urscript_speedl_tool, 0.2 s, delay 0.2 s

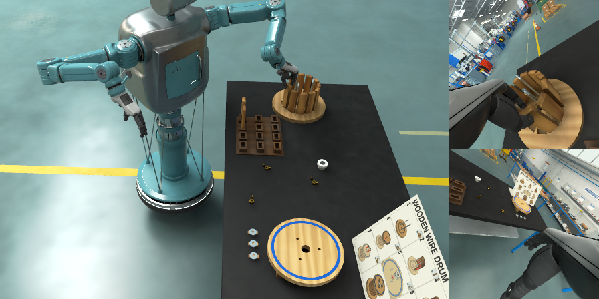R -312 1054 1214, 0 100 0, 69 0 -72, 96, tips 15 -12 123, 21 106 124, 4 106 125. L 324 1156 1637, 2 100 1, -89 3 -45, 2, tips 15 -35 124, 16 -60 125, 7 -45 63. Base. Camera 2157, 2 69 72, 100 -2 0

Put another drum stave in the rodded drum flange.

speedl(in_tool([0.000, 0.000, 0.000, 0.00, 0.00, 0.00]), a=5) # right
rq_move(0) # right
set_thumb([0.000, 0.000, 0.000]) # right
set_index([0.000, 0.000, 0.000]) # right
set_middle([0.000, 0.000, 0.000]) # right
speedl(in_tool([0.000, 0.001, 0.018, 0.00, -0.01, -0.01]), a=5) # left
rq_move(255) # left
set_thumb([0.000, 0.000, 0.000]) # left
set_index([0.000, 0.000, 0.000]) # left
set_middle([0.000, 0.000, 0.000]) # left
set_base([0.000, 0.000, 0.00])
